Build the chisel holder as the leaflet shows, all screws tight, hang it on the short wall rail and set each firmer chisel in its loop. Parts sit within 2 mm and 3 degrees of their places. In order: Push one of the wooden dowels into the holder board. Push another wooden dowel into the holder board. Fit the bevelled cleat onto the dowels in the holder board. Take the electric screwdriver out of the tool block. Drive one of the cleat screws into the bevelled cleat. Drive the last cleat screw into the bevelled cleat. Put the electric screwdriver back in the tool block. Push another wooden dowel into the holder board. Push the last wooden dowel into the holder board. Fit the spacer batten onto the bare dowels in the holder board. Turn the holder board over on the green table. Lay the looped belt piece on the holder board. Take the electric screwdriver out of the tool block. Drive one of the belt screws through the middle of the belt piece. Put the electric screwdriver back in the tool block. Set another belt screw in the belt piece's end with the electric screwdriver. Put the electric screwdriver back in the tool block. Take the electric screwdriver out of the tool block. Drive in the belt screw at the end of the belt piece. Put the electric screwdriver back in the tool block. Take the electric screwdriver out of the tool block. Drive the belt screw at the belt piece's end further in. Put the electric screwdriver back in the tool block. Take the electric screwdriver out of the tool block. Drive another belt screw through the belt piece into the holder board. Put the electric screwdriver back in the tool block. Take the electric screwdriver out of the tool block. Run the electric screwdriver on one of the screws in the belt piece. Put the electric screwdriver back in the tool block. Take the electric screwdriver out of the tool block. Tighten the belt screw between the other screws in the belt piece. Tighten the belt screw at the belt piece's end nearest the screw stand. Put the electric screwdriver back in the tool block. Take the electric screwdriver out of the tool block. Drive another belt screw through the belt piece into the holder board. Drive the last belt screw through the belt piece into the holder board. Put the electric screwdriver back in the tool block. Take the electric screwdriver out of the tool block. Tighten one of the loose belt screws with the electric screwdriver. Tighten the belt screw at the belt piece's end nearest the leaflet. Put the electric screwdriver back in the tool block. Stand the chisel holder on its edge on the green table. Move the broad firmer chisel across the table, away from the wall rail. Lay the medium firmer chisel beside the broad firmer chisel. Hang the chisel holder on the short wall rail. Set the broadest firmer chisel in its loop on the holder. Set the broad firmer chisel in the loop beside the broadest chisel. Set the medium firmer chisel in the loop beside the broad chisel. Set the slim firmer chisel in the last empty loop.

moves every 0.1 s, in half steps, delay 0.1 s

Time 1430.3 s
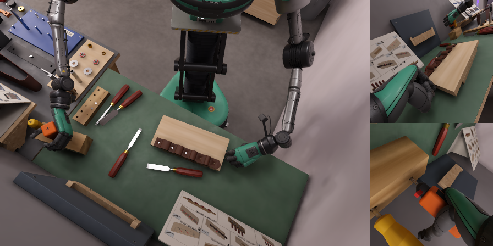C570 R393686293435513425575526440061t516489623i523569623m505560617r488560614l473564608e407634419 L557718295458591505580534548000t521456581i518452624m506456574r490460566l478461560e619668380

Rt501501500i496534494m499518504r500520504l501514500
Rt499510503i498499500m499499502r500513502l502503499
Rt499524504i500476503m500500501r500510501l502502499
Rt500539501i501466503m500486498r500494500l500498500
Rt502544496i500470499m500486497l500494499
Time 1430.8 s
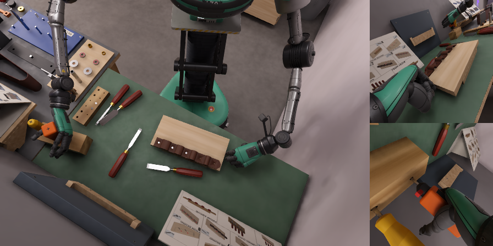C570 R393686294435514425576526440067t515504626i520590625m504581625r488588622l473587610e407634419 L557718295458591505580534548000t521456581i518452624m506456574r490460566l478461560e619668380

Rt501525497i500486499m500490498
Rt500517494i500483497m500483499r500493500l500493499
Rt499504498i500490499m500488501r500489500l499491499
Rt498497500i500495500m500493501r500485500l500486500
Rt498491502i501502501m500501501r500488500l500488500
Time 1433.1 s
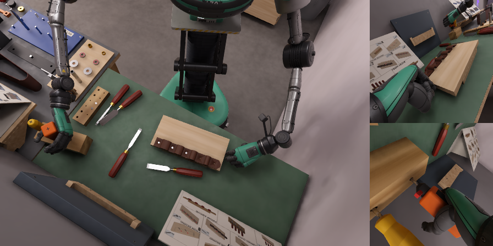C570 R393686294435513425576526440044t515511624i521575625m504564625r488564621l472566609e407634419 L557718295458591505580534548000t521456581i518452624m506456574r490460566l478461560e619668380

Rt500487499i500517499m500521500r500522500l500523500
Rt500483499i500522499m500524500r500520501l499521499
Rt499486498i500511500r500516500l501511498
Rt499491499i500501501l501506498
Rt500497499i500495501
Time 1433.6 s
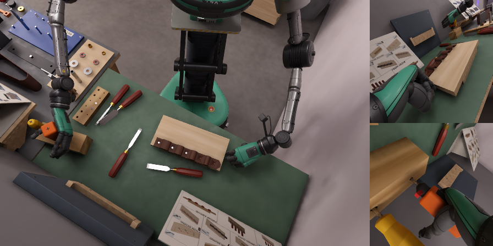C570 R393686294435514425576526440088t515492624i521598625m504591625r487590622l472591609e407634419 L557718295458591505580534548000t521456581i518452624m506456574r490460566l478461560e619668380

Rt500501500
Rt500503501
Rt500504501
Rt500504501
Rt500504501
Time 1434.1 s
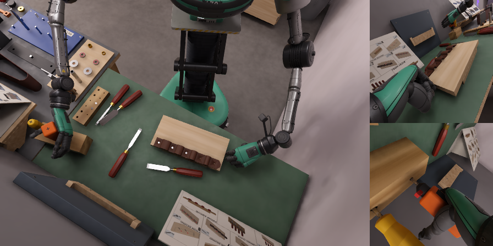C570 R393686294435514425576526440087t515491624i521593626m504593625r487594622l473594607e407634419 L558718295458591505580534548000t521456581i518452624m506456574r490460566l478461560e619668380

Rt500513502i500495500m500497500r500495500l500497501
Rt501525503i500489501m500493500r500494500l500496501
Rt501532501i500485501m500491500
Rt501520500i500490500m500495500
Rt500506498i500496499m500497499r500496500l499499499
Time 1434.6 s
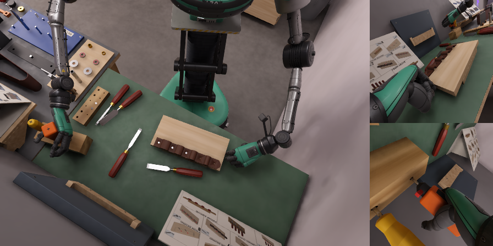C570 R393686294436514425576526440053t516516627i521582626m504585625r488588622l474587610e407634419 L557718295458591505580534548000t521456581i518452624m506456574r490460566l478461560e619668380

Rt499495499i500501499m500500499l499500499
Rt499490500i500505500m500502500l499501499
Rt499497499i500494499m500492500r500498500l499501499
R500498502498502500500t499502499i500493500m500490501r500492500l499496498
R500496508497508497500i501494500m500492500r500488500l499492498
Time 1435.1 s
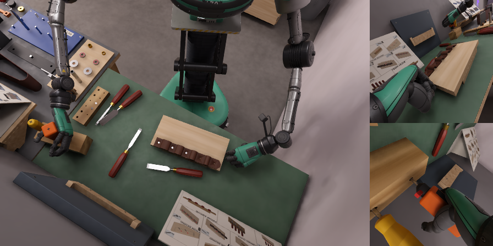C570 R393686294436514425576526440053t515512625i520579625m504581625r488584622l473582611e407634419 L558718295458591505580534548000t521456581i518452624m506456574r490460566l478461560e619668380

R503494515495510497500r500489500l499492498
R506494518493512496500m500499500
R504494517493512496500t500501500i500499500m500498500r500496500l500497500
R504496517493512496500t501488500i500517500m500513501r500514501l500508501
R503498513495508497500t501496500i500508500m500508500r500513500l500512500
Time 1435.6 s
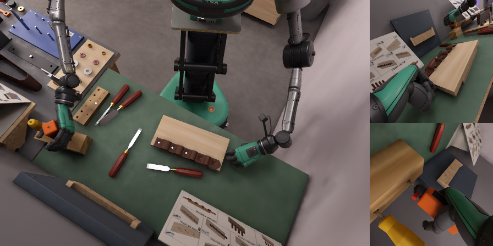C570 R394685298429511431570520432046t515514625i521576626m504575625r488571622l472573609e407631421 L558718295458591505580534548000t521456581i518452624m506456574r490460566l478461560e619668380

Rt500493500i500509500m500511500r500513499l501513500
Rt500493500i500507500m500510500r500512499l501511498
hold
Rl500506498
Rl499505498
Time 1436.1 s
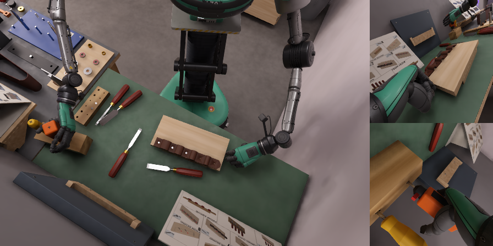C570 R394685299427511432569518429076t515502625i522593626m504593626r487593622l473590609e406631421 L557718295458591505580534548000t521456581i518452624m506456574r490460566l478461560e619668380

hold
hold
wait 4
R516480512495508497500t500502500i499499500m500498500r500498500l500502500 L507494497
R531462524489514493500i499500500m500499500 L514484493
R536456529485522493500t500513500i500495500m500497499 L512460494498502500500
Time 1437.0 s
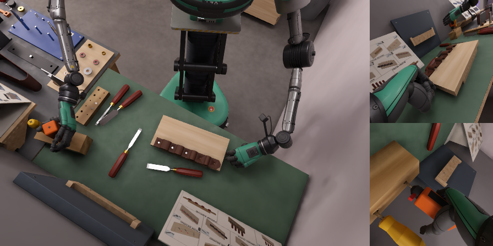C570 R396682300425511434566515427076t515502625i521593626m504593626r487593622l473593608e406630422 L558717294458591505580534548000t521456581i518452624m506456574r490460566l478461560e619668380

R533462528486524491500t500499500i500501500m500500499 L501440502498504501500
R522472519494522482500t500508500i500496500m500496500 L483442510491512502500
R512480511503516476500t500494499i500501499m500500501l500499501 L469456518487520505500
R503488503513508472500m500501500 L458468521482526506500
R500492500519504470500l499500500 L456478523482528508500
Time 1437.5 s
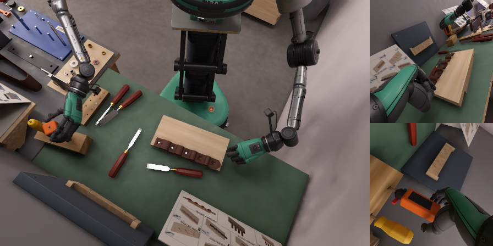C570 R402675306417520448554503416069t515506625i521590625m504590626r487592622l473593608e405624423 L555705296456590503584539537000t521456581i518452624m506456574r490460566l478461560e622666380

R499492498520502468500t500498500l500501500 L458482523482530508500
R498492500520502468500 L460482522482528508500
R498494500520500468500 L461482520482528506500
R498494500522500466500 L463482520482526506500
R497494497522502466500 L476488513489518504500
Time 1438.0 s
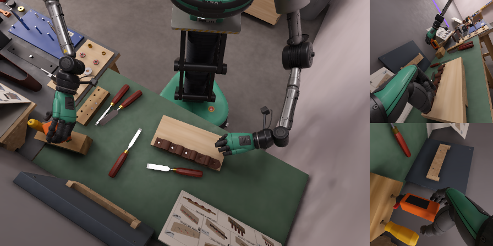C570 R402675306427551455553503416074t515502624i521592625m504592625r487592622l472594608e404617424 L544700302451587500587549507000t521456581i518452624m506456574r490460566l478461560e617667379

R497494497520502468500
R499496498520500468500
R498498500520500466500 L500500500
R499498498520502466500
R498502500522502468500
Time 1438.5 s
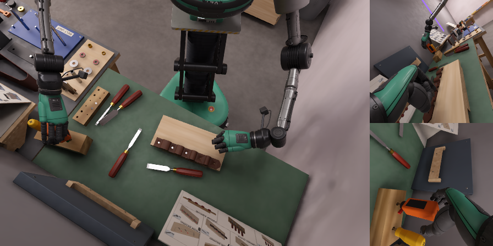C570 R401675306445577468553503415074t515502624i521592625m504592625r487592622l472594608e405618423 L542699303450587499587550501000t521456581i518452624m506456574r490460566l478461560e616667378

R499502498520500468500
R499502498520500468500
R499502498520502468500
R499504498522502468500
R497504497522502468500
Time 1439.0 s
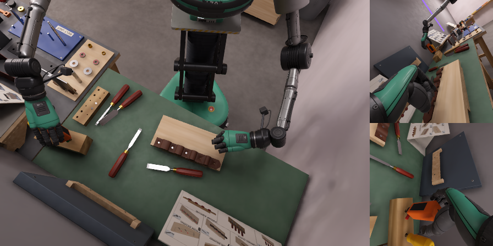C570 R402676306470594484553502415074t515502624i521592625m504592625r487592622l472594608e406626417 L542699303450587499587550501000t521456581i518452624m506456574r490460566l478461560e616667378

R497504497520500468500
R497504497520500468500
R497504497519502470500
R499502498513502480500
hold
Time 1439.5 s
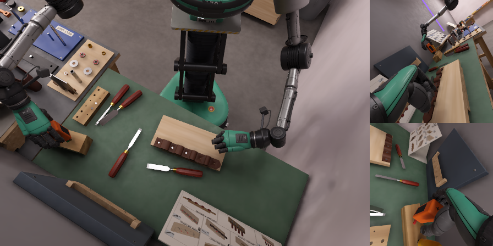C570 R402677306499600501553502415074t515502624i521592625m504592625r487592622l472594608e411635404 L542699303450587499587550501000t521456581i518452624m506456574r490460566l478461560e616667378

R500500502
hold
hold
hold
R500516500
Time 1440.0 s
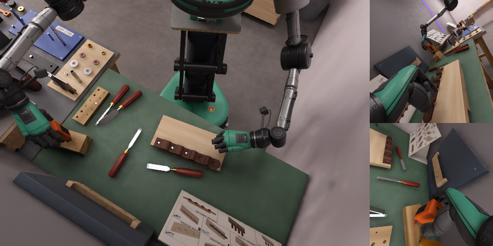C570 R402678306500600502553502415074t515502624i521592625m504592625r487592622l472594608e412635403 L542699303450587499587550501000t521456581i518452624m506456574r490460566l478461560e616667378

R500534500500498502500
R501542502
R501540502
R502530500
R502516500
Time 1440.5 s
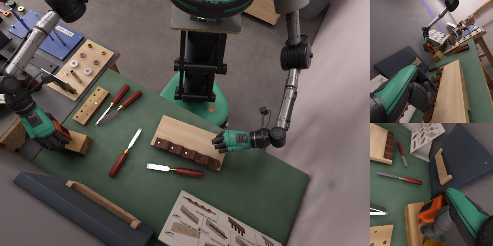C570 R402686306499600502554502416074t515502624i521592625m504592625r487592622l472594608e412638403 L542699303450587499587550501000t521456581i518452624m506456574r490460566l478461560e616667378

R500506500
hold
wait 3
Rt500505500i500494500m500495500r500495500l500497501
hold
Rt500505500i500493500m500495500r500495500l500495501
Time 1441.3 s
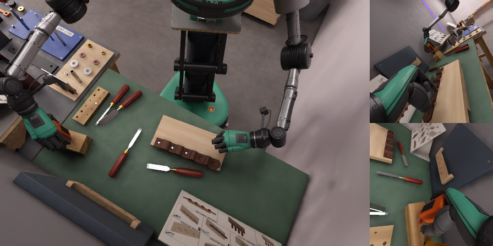C570 R402687306499600502554502416069t515505624i521588625m504589625r488589622l473592608e413638403 L542699303450587499587550501000t521456581i518452624m506456574r490460566l478461560e616667378

Rt500505500i500494500m500495500r500495500l500493501
Rt500505500i500494500m500495500r500495500l500494500
Rt500504500i500494500m500495500r500495500l500495500
Rt500504500i500495500m500495500r500495500l500495500
Rt500499500i500495500m500495500r500495500l500494500
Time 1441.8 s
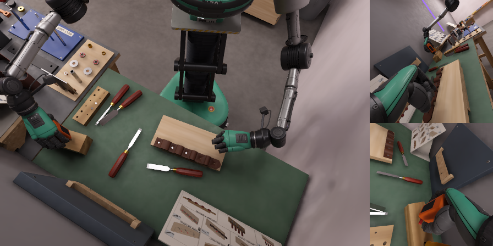C570 R402687306499600502554502416054t515512624i521579625m504581625r488581622l473583609e413638403 L542699303450587499587550501000t521456581i518452624m506456574r490460566l478461560e616667378

Ri500495500m500495500r500495500l500495500
Ri500496500m500495500r500495500l500495500
Ri500501500m500495500r500495500l500495500
Rm500495500r500495500l500495500
Rt500503500i500499500m500501500r500496500
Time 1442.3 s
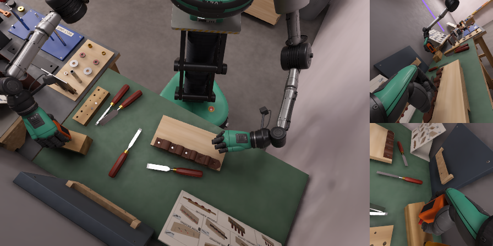C570 R402687306499600502554502416050t515510624i521576625m504574625r488573622l472574609e413638403 L542699303450587499587550501000t521456581i518452624m506456574r490460566l478461560e616667378

Rt501519498i500491499m500497499l500499500
Rt502535492i500482496m500492497r500496499
Rt503540487i499477494m500487496r500493498
Rt503533489i499477493m501487496r501492498
Rt503536487i499472492m501483495l500496500
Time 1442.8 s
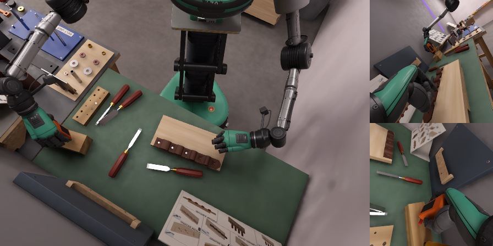C570 R402687306499600501554502416036t516522623i521574625m504573625r487570621l472572609e412638403 L542699303450587499587550501000t521456581i518452624m506456574r490460566l478461560e616667378

Rl500495500
hold
Rr500493498
hold
hold
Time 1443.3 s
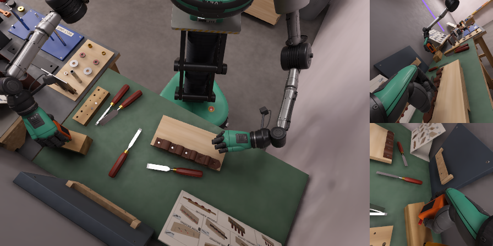C570 R402687306499600501554501416036t516522624i521573625m504572625r487569621l472567609e412639403 L542699303450587499587550501000t521456581i518452624m506456574r490460566l478461560e616667378

R500468502e494484501
R500440502e490474498
R498444500501500502500
R501472502
hold
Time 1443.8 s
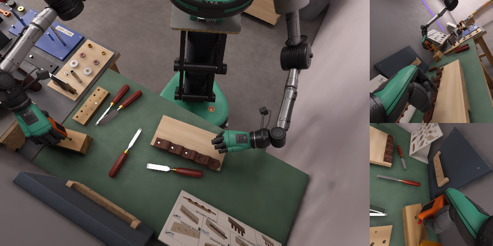C570 R402679306499600502554502416036t517522624i521573625m504572625r487568621l472567609e411635403 L542699303450587499587550501000t521456581i518452624m506456574r490460566l478461560e616667378

Rt501537486r501494499
hold
hold
R503452505t500537486r501493498 L461490516499494504500e503508513
R509414514499498504500 L423484531498488508500e498520524
R526424547495494513500 L407480540498486510500e491526529
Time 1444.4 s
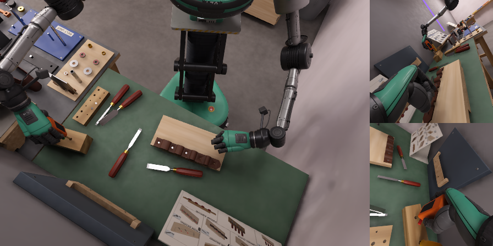C570 R402676306499600502554503416036t516521624i521572625m504572625r487568622l472567609e411634403 L539699304450586499586550503000t521456581i518452624m506456574r490460566l478461560e616668378

R547472579493488521500 L407478540497486512500e485526527
R564508597493486523500 L407478540497486512500
R570522598493486523500e490346604 L407480540498484510500
R572530599493486523500 L407480536498484510500
R568530598493486523500 L410482535500486510500
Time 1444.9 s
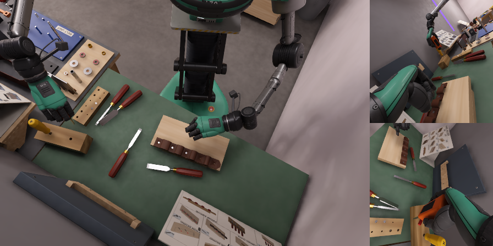C570 R413670324481598495561508421036t516521624i521572625m504571625r487567622l472567609e405609426 L514693314443582490581558512000t521456581i518452624m506456574r490460566l478461560e612674384

R565530599493486523500 L407482536499486512500
R560532596493486521500 L414482536498486510500
R544536578494488517500 L446486522497490505500
R527540551497492512500 L480494508
R513526524499496506500
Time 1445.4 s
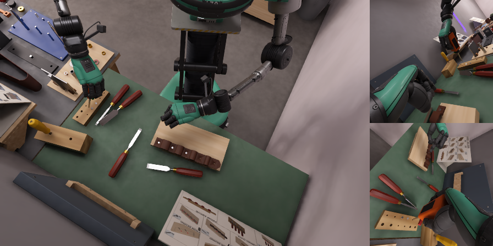C570 R428678348462592485567516428036t516521624i521572625m504571625r487567622l472567609e413583439 L493689321438577482574564521000t521456581i518452624m506456574r490460566l478461560e603678387

R505510505
Rt499537486
hold
hold
hold
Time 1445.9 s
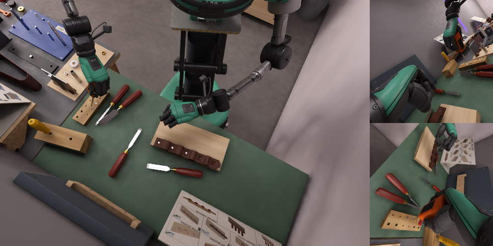C570 R429682351460590484568517429036t515521624i521572625m504571625r487568622l472567609e413582438 L492689321438577482574564521000t521456581i518452624m506456574r490460566l478461560e603679388

hold
L502502500
hold
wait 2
R500506500
R499512498499498498500
